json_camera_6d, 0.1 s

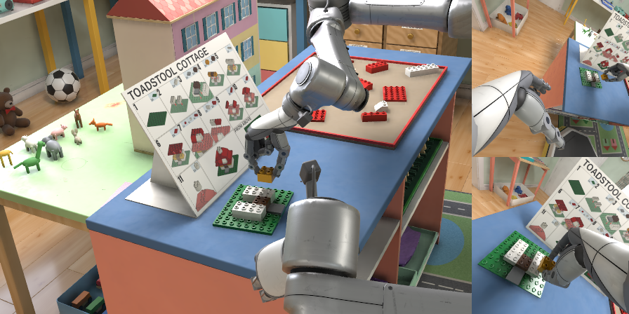R 66 28 1287, 7 87 48, -93 -12 34, 13, tips 15 31 134, 16 72 135, 7 49 68, -12 46 60. L 105 145 855, 53 16 84, 81 -40 -43, 104, tips 9 10 133, 25 -112 135, 6 -113 135, -11 -113 131. Base. Camera 716, -7 -88 -48
{"right": {"position": [0.066, 0.028, 1.287], "rotation": [-0.355, 0.471, -0.808, -0.932, -0.115, 0.343], "gripper": 0.013, "thumb": [0.015, 0.031, 0.134], "index": [0.016, 0.072, 0.135], "middle": [0.007, 0.049, 0.068], "ring": [-0.012, 0.046, 0.060]}, "left": {"position": [0.105, 0.145, 0.855], "rotation": [-0.267, -0.903, 0.336, 0.808, -0.400, -0.433], "gripper": 0.104, "thumb": [0.009, 0.010, 0.133], "index": [0.025, -0.112, 0.135], "middle": [0.006, -0.113, 0.135], "ring": [-0.011, -0.113, 0.131]}, "base": [0.000, 0.000, 0.000]}

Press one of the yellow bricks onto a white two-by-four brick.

{"right": {"position": [0.062, 0.041, 1.281], "rotation": [-0.354, 0.465, -0.811, -0.933, -0.117, 0.340], "gripper": 0.000, "thumb": [0.014, 0.059, 0.124], "index": [0.021, 0.044, 0.125], "middle": [0.007, 0.048, 0.068], "ring": [-0.012, 0.046, 0.060]}, "left": {"position": [0.105, 0.144, 0.854], "rotation": [-0.267, -0.903, 0.336, 0.808, -0.400, -0.433], "gripper": 0.104, "thumb": [0.009, 0.010, 0.133], "index": [0.025, -0.112, 0.135], "middle": [0.006, -0.113, 0.135], "ring": [-0.011, -0.113, 0.131]}, "base": [0.000, 0.000, 0.000]}
